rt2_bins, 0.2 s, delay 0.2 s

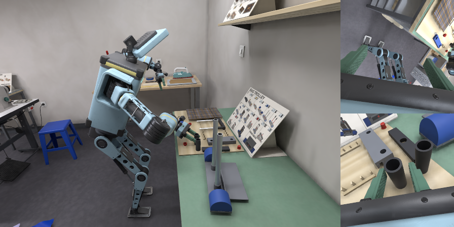R 479 -270 829, 80 -38 -47, -43 -90 0, 44. L 276 481 958, 20 -55 -81, 29 -76 58, 110. Base. Camera 333 -1171 1403, 0 91 -40, 100 -3 -7

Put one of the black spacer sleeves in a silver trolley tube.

0 128 128 128 128 128 128 245 128 128 128 128 128 128 0 128 128 128
